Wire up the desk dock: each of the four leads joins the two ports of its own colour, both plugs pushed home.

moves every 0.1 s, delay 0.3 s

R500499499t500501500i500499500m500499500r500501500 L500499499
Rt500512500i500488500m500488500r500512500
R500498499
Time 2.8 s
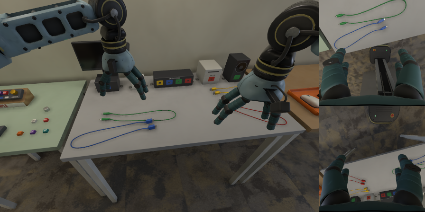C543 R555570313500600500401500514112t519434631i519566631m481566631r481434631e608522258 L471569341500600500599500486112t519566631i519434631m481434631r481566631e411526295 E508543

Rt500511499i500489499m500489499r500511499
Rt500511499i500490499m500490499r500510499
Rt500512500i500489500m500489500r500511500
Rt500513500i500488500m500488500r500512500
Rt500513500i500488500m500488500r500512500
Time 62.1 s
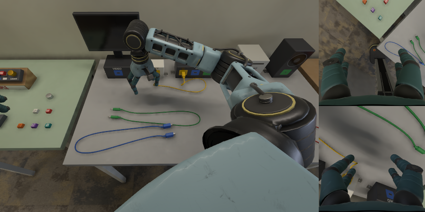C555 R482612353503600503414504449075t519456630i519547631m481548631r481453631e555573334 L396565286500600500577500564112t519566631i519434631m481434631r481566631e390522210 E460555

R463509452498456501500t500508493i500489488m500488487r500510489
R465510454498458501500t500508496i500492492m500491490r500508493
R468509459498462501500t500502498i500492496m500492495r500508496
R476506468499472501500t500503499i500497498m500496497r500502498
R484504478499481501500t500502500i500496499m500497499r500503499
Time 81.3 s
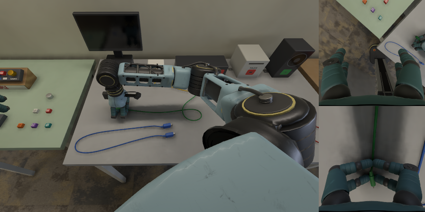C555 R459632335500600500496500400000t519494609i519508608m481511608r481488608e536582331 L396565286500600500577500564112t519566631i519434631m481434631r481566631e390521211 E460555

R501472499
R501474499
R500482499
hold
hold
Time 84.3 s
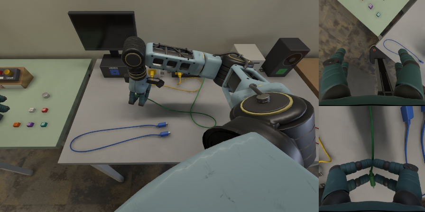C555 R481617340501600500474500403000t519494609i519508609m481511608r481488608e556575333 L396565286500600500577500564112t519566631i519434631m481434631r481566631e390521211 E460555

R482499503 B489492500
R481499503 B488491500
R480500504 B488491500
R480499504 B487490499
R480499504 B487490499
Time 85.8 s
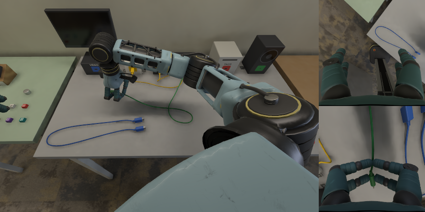C555 R457617345500600499474499403000t519494609i519508609m481511608r481488608e531576334 L396565286500600500577500564112t519566631i519434631m481434631r481566631e389521210 E460555

R482500504 B489492500
R483500504 B490492500
R484499502 B491493500
R486499502 B491493500
R487499502 B492494500
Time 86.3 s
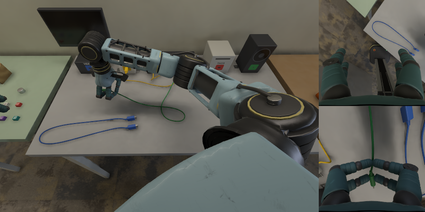C555 R449617347500600499474500403000t519494609i519508609m481511608r481488608e523575332 L396565286500600500577500564112t519566631i519434631m481434631r481566631e389521210 E460555

R489499502 B493495500
R490500502 B494496500
R491500501 B495496500
R492499501 B496497500
R495499501 B497498500
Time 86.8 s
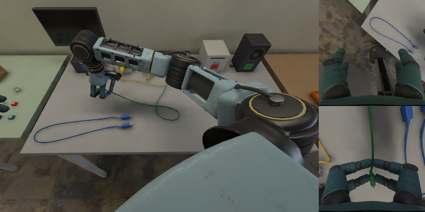C555 R443617348500600500474500403000t519494609i519508609m481511608r481488608e517573331 L396565286500600500577500564112t519566631i519434631m481434631r481566631e390521210 E460555

R497499500 B498499500
hold
hold
hold
hold
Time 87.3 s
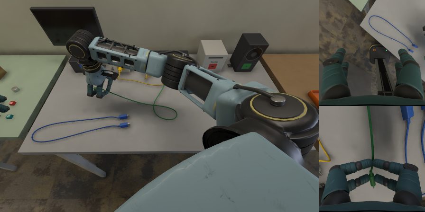C555 R441617349500600500474500403000t519494609i519508609m481511608r481488608e514572330 L396565286500600500577500564112t519566631i519434631m481434631r481566631e390521210 E460555

R501499499
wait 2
R526497503500506500500
R551495507500512500500
R572493511500517500500
R580492512500519500500
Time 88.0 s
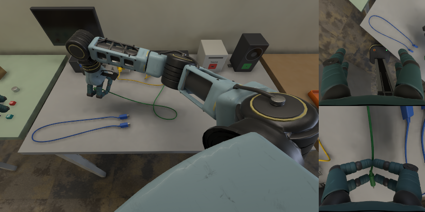C555 R441617349500600500474500403000t519494609i519508609m481511608r481488608e515572330 L396565286500600500577500564112t519566631i519434631m481434631r481566631e390521210 E460555

R583492512500520500500
R583493511500520499500
R582494511499520499500
R582495511499520499500
R583497511499520499500
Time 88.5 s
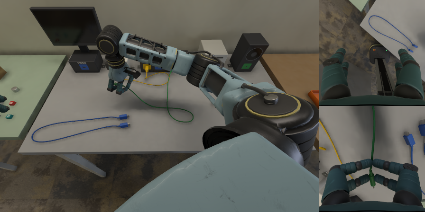C555 R465615352499600500455500411000t519494609i519508609m481511608r481488608e538576334 L396565286500600500577500564112t519566631i519434631m481434631r481566631e390521210 E460555

R583498511500520499500
R583499511500520499500
R582499510500519499500
R582499510499519499500
R581499510499519499500
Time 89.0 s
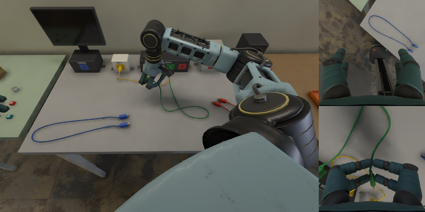C555 R500614358499600500431499428000t519494609i519508609m481511608r481488608e575567329 L396565286500600500577500564112t519566631i519434631m481434631r481566631e390521210 E460555

R581499511500520499500e534433466
R581499511500520499500e525439465
R581499511500520499500
R581499511500520499500
R578500510500519499500
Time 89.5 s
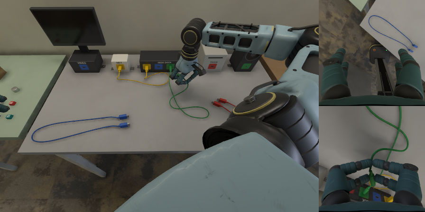C555 R530614362499600500415499447000t519494609i519508609m481511608r481488608e591545318 L396565286500600500577500564112t519566631i519434631m481434631r481566631e390522210 E460555

R575502510500518499500
R568504509501517499500
R562506508501515499500
R556508507501514499500
R553509507500513499500
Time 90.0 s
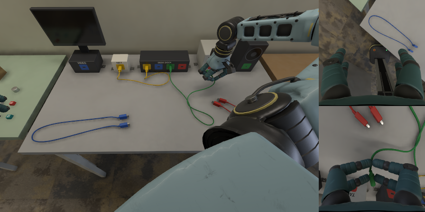C555 R561615367499600499404499471000t519494609i519508609m481511608r481488608e597529306 L396565286500600500577500564112t519566631i519434631m481434631r481566631e390522211 E460555

R552510507500512499500
R551510507500512499500
R551511507500512499500
R550511507500512499500
R547510506501512499500
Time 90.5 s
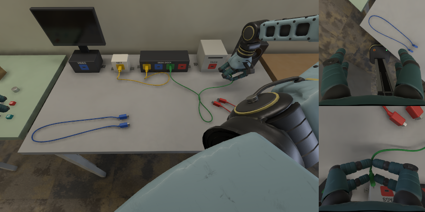C555 R584618370499600500400499491000t519494609i519508609m481511608r481488608e598528304 L396565286500600500577500564112t519566631i519434631m481434631r481566631e390522211 E460555

R543508506501511499500
R532506504501508499500
R522504502
R511502500500503500500
hold
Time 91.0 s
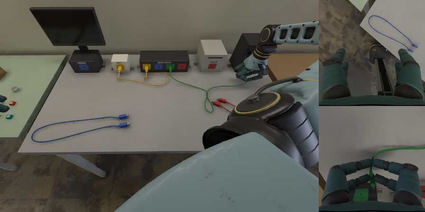C555 R604623374500600500400500507000t519494609i519508609m481511608r481488608e598532306 L396565286500600500577500564112t519566631i519434631m481434631r481566631e389522211 E460555

R502499499
R501499499500500499500
R500499499
hold
hold
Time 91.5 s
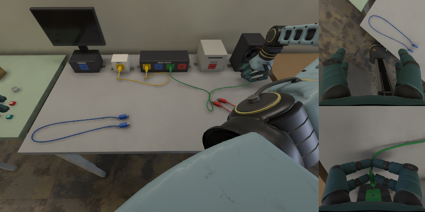C555 R609624374499600500401500512000t519494609i519508609m481511608r481488608e598534307 L396565286500600500577500564112t519566631i519434631m481434631r481566631e389522211 E460555

hold
hold
R499498498
hold
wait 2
R501499503501500501500
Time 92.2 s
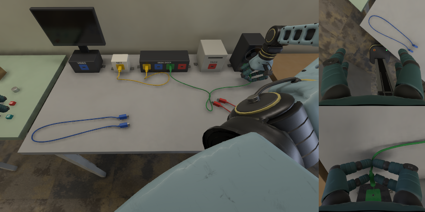C555 R609624374500600499401500512000t519494609i519508609m481511608r481488608e598534307 L396565286500600500577500564112t519566631i519434631m481434631r481566631e389522211 E460555

R502499507
R503499510
R503499511
R502498511
R501498509
R500498507
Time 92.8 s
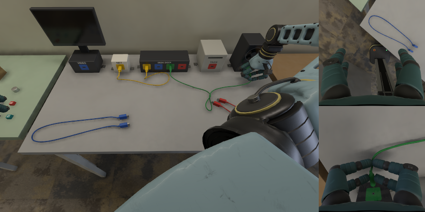C555 R610624376499600500401499512000t519494609i519508609m481511608r481488608e598536308 L396565286500600500577500564112t519566631i519434631m481434631r481566631e389522211 E460555

R500499506
R500499505
R500499505
R500499505
R500499504
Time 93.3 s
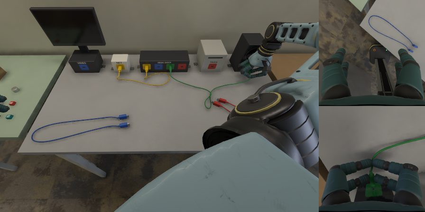C555 R610624380499600500401499512000t519494609i519508609m481511608r481488608e597539311 L396565286500600500577500564112t519566631i519434631m481434631r481566631e389522210 E460555

R500499503501500500500
hold
hold
hold
R499499500
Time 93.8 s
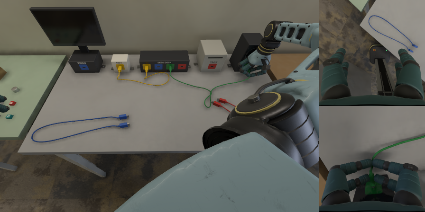C555 R610624383499600500401499512000t519494609i519508609m481511608r481488608e596541312 L396565286500600500577500564112t519566631i519434631m481434631r481566631e389522211 E460555

hold
hold
hold
R500499502t500507494i500489492m500490493r500511493
R500499504t500513488i500481482m500482484r500519484
R500499505t500517481i500476471m500476473r500525473
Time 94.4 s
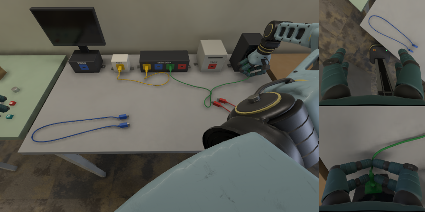C555 R610624383499600501401499512000t519494609i519508609m481511608r481488608e596541313 L396565286500600500577500564112t519566631i519434631m481434631r481566631e389522211 E460555

R500500506
R500500508t500515484i500478475m500479478r500522476
R500500509i500478475m500479477r500522476
R500500509t500516484i500477474m500478476r500522475
R500500509
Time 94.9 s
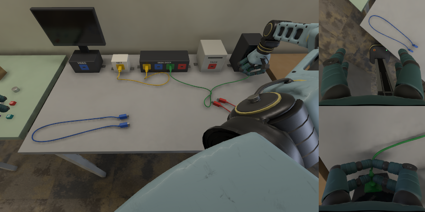C555 R610624385499600501401499512000t519496608i519506608m481509607r481491608e595543315 L396565286500600500577500564112t519566631i519434631m481434631r481566631e390522211 E460555

Rt500516483i500477473m500478475r500523474
hold
R500501508
hold
hold
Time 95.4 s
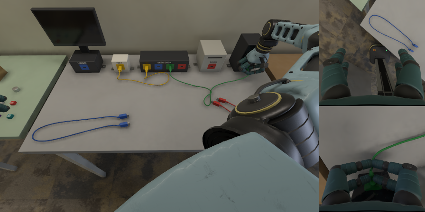C555 R610624387500600501401500512000t519496608i519506608m481509607r481491607e594545317 L396565287500600500577500564112t519566631i519434631m481434631r481566631e390522212 E460555

R500500503
R500500499
R499500497
R499500496
hold
hold
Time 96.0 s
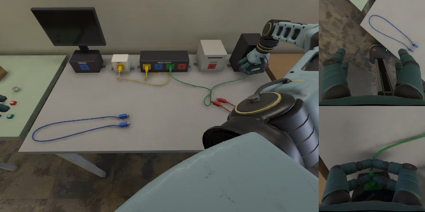C555 R610624386500600501401499512000t519496608i519506608m481509607r481491607e594544315 L396565287500600500577500564112t519566631i519434631m481434631r481566631e389522212 E460555

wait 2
R499499499r500522475
Rt500510489i500483482m500483483r500517483
Rt500496497i500499495m500497495r500503495
Rt500486501i500512501m500510501r500491501
R500500499t500484502i500515502m500512502r500489502
R500498498t500487503i500514503m500512503r500489503
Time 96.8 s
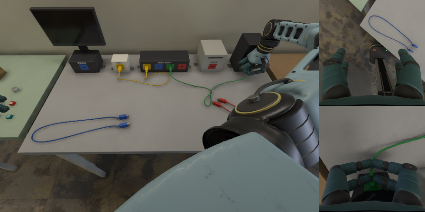C555 R610624385499600501401499512000t519495608i519506608m481509607r481491607e595542314 L396565286500600500577500564112t519566631i519434631m481434631r481566631e389522210 E460555

R500488491t500495501i500507501m500506501r500494501
R499478483500499500500i500502500m500501500r500498500
R496471471500496501500t500501500
R494471464500493501500i500499500m500499500r500501500
R494480470500493501500
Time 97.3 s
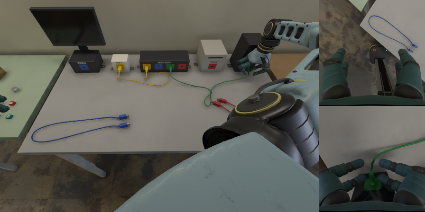C555 R610622384499600501401499512026t519479609i519521609m481521609r481479609e595542313 L396565286500600500577500564112t519566631i519434631m481434631r481566631e389522210 E460555

R496489481
hold
hold
hold
hold
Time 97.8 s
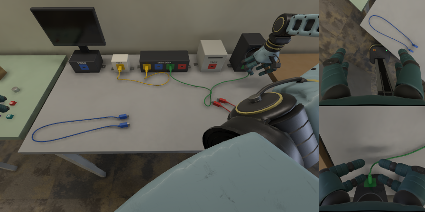C555 R608614374499600501400499505024t519480609i519520609m481520609r481480609e599530303 L396565286500600500577500564112t519566631i519434631m481434631r481566631e390522211 E460555

hold
hold
Rt500499503i500502503m500502503r500498503
Rt500489513i500511513m500511513r500489513
Rt500474520i500528521m500528521r500472521
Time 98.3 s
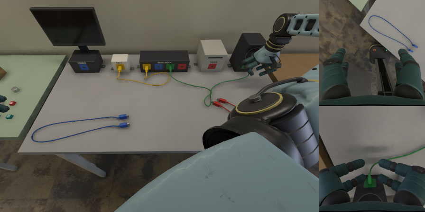C555 R608614374499600501400499504024t519480609i519520609m481520609r481480609e599530303 L396565286500600500577500564112t519566631i519434631m481434631r481566631e389522211 E460555

Rt500464518i500539519m500538519r500462519
Rt500467508i500534510m500533510r500466510
Ri500522502m500522502r500478502
hold
Rt500497500
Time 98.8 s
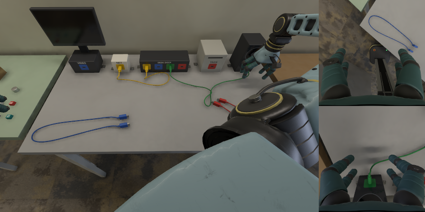C555 R608614374499600501400499504098t519443632i519556632m481556632r481444632e599530303 L396565286500600500577500564112t519566631i519434631m481434631r481566631e389522211 E460555

Rt500499500
R493495493500493502500t500512500i500488500m500488500r500512500
R482490483500480504500
R471485473499469506500t500511500i500489500m500489500r500511500
R465483467498462507500t500511499i500490499m500490499r500510499
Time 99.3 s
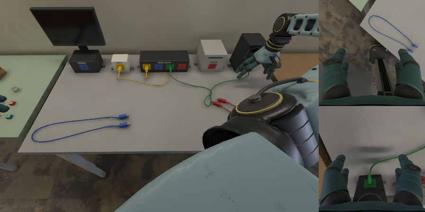C555 R608614373498600501400498503110t519437631i519564631m481564632r481436632e599530302 L396565286500600500577500564112t519566631i519434631m481434631r481566631e389522211 E460555

R462485465497459508500t500512500i500489500m500489500r500510500
R461489464496457508500t500512500i500489500m500489500r500510500
R461496465495457508500t500512500i500488500m500489500r500511500
R461503465494457508500t500512500i500489500m500489500r500511500e502498493
R462508466494458507500t500512500i500489500m500489500r500511500
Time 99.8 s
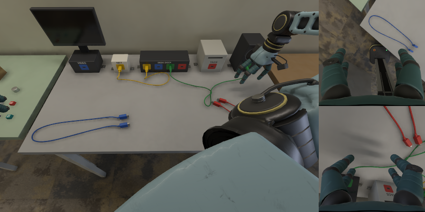C555 R596609364491600496408491461075t519456631i519547631m481547631r481452631e601525295 L396565286500600500577500564112t519566631i519434631m481434631r481566631e389522211 E460555

R464511467494461506500t500512500i500488500m500488500r500511500
R470510472495467504500t500511500i500488500m500488500r500512500
R478508480496477503500t500505500i500488500m500488500r500512500
R487504488497486502500t500504500i500494500m500494500r500506500
R494502493i500495500m500494500r500507500
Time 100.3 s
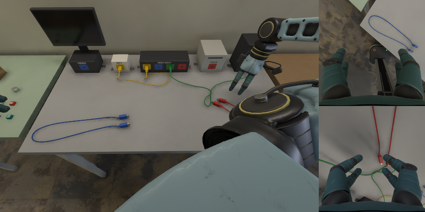C555 R581611350488598483445479419040t519474631i519531631m481531632r481468632e602525291 L396565286500600500577500564112t519566631i519434631m481434631r481566631e389522211 E460555

Rt500508498i500489497m500489497r500511497
R499500498500499500500t500501500i500498499m500498499r500503499
hold
Ri500503501m500503501
hold
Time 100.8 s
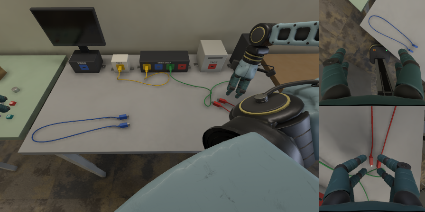C555 R577613346489597478460475412019t519483630i519518630m481518630r481482631e602525292 L396565286500600500577500564112t519566631i519434631m481434631r481566631e389522211 E460555

hold
R501506500497499501500t500504500i500496500m500496500r500504500
R502513501495499502500m500495500
R503519502493498503500i500496500
R503521503493498503500t500508497i500488496m500488496r500511496
R502521502494499502500t500501500i500499500m500499500r500500501
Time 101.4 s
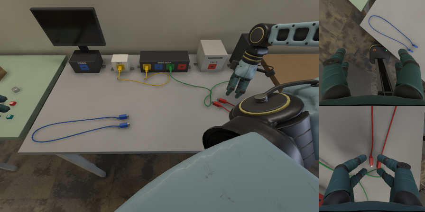C555 R577614347489597476460474412020t519482631i519518631m481519631r481482631e602526293 L396565286500600500577500564112t519566631i519434631m481434631r481566631e389522211 E460555

R501519500t500499501r500499501
R500516498
R499513495
R498508493t500499500
R497503492
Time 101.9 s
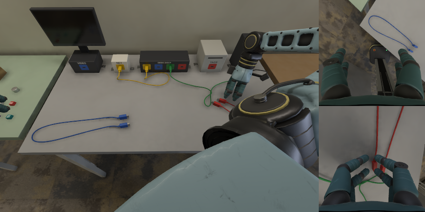C555 R578622347486594468463465414012t519486631i519514630m481514630r481486631e601531300 L396565286500600500577500564112t519566631i519434631m481434631r481566631e389522210 E460555

R496501491
R496502491501500500500
R497502490503500499500
R497503490505500498500
R497503490510500495500
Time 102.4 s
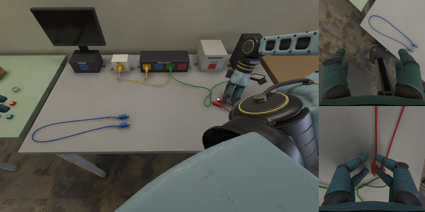C555 R577625345486594468463466414015t519484631i519515631m481515631r481485631e601531300 L396565286500600500577500564112t519566631i519434631m481434631r481566631e390522211 E460555

R497503491516500493500
R497502492520500492500
R496501492521500492500
R496500491517500493500m500498500
R496500492512500495500
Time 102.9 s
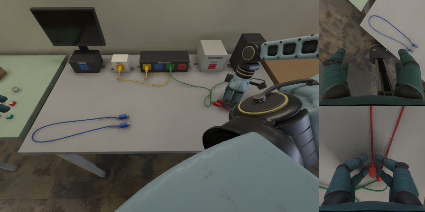C555 R576626342493598483461482410014t519485631i519515631m481517631r481485631e602526294 L396565286500600500577500564112t519566631i519434631m481434631r481566631e389522211 E460555

R497500494
hold
R499499498502500500500
hold
hold
